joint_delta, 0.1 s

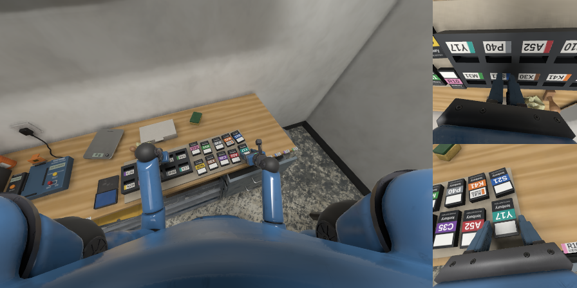R joints 7 -14 118 19 -62 154, 493 -203 36, 68 20 -71, 29 -96 0, 58. L joints 5 -4 127 0 -105 0, 444 247 78, 30 2 -95, -8 100 0, 13. Torso joints 652. Base. Camera 100 -4 764, 54 -3 -84, -6 -100 0

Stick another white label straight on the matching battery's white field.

R500503519497479508500 B500500500
